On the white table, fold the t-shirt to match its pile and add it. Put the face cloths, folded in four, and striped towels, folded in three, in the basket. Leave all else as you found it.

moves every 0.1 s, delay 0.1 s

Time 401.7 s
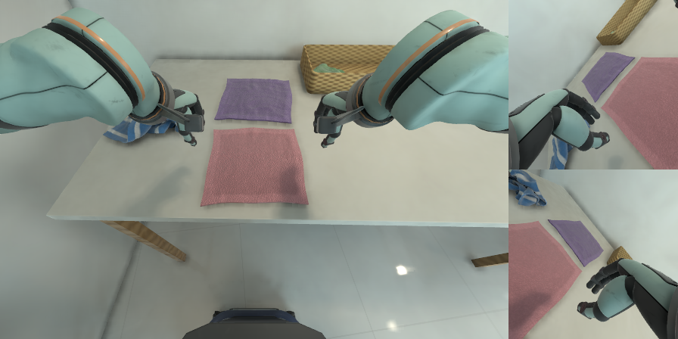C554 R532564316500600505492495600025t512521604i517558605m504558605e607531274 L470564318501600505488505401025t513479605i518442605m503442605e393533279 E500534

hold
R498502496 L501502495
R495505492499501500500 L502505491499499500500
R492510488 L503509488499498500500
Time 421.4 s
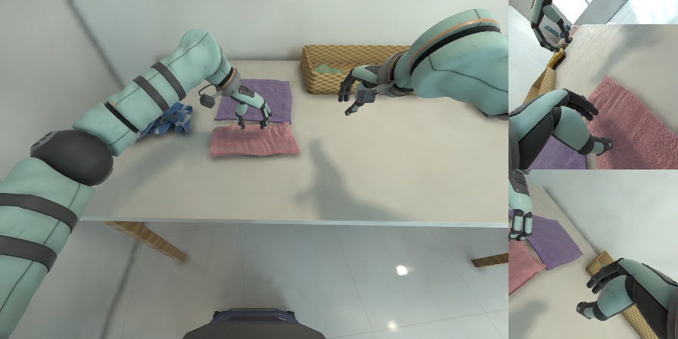C554 R553563341498598521489479597024t513522604i518558605m503559605e616537264 L498589350500600500400500493041t512488605i518434606m504433606e430558294 E500534

R507494495 L500515498
R504496497 L499508499
hold
hold
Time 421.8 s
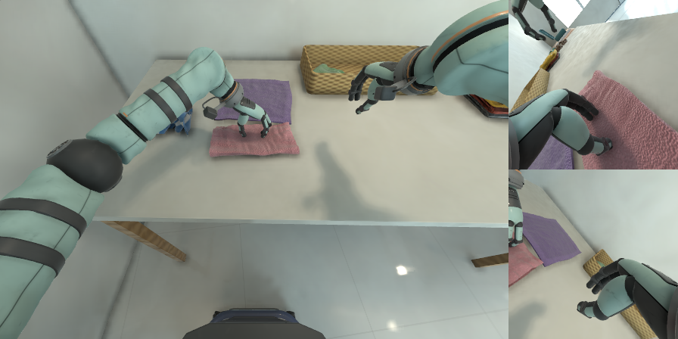C554 R556562339498598520489480597024t513521605i518558605m503558605e618536262 L498595350500600500400500495041t512488605i518434606m504433606e431560293 E500534

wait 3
L499498498
L498498498
R499498498
hold
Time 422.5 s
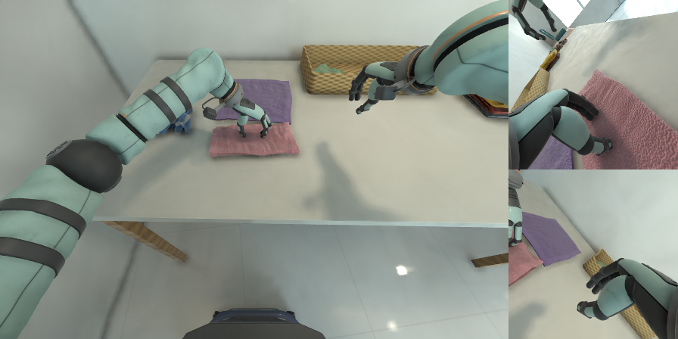C554 R556562339498598520489480597024t513521605i518558605m503558605e618536262 L498595350500600500400500495041t512488605i518434606m504433606e431560293 E500534

hold
hold
L500500499
hold
L499500498
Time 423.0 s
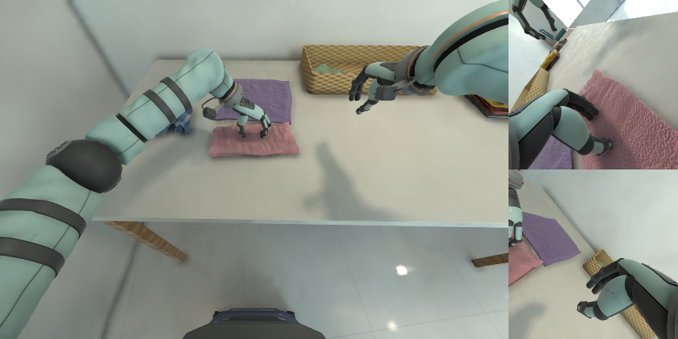C554 R556562339498598520489480597024t513521605i518558605m503558605e618536262 L498595350500600500400500495041t512488605i518434606m504433606e431560293 E500534

L499500498
L499500499
L499500499t500499500i500501500m500501500
L499501498t501493499i499505499m500502499
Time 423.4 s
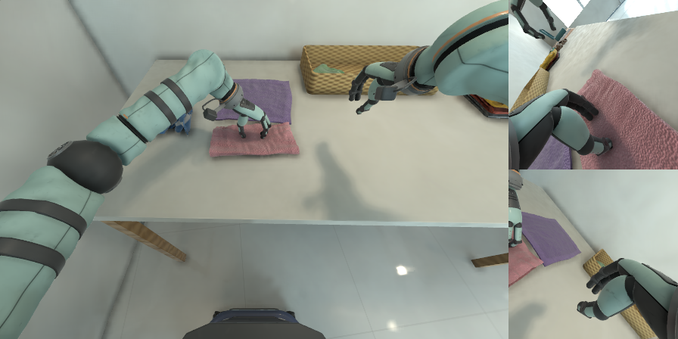C554 R556562339498598520489480597024t513521605i518558605m503558605e618536262 L498595350500600500400500495041t512488605i518434606m504433605e431560293 E500534

Lt501487498i499509498m500504499
Lt501485497i499510498m500505499
L498501499t500491499i500506499
Lt500498500m500503500
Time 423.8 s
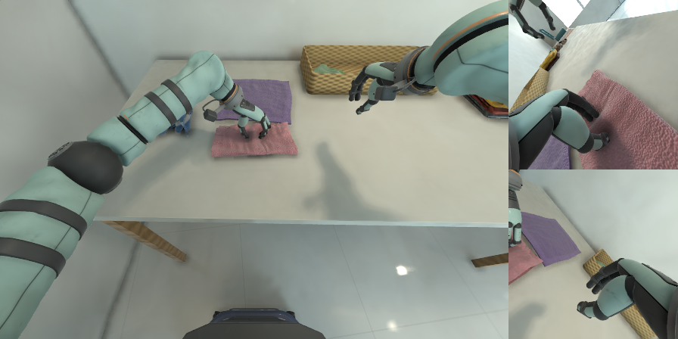C554 R556562339498598520489480597024t513521605i518558605m503558605e618536262 L498596350500600500400500495023t513476603i517442604m504438604e431561293 E500534

L499500499t500502501i500500501
L499501499t500503501
Lm500501501
hold
Lt500503501
Lt500504501i501498501
L498502499t499506501i501495501m500498501
Lt499507501i500494501m500497501
L498501499t500507501i500494501
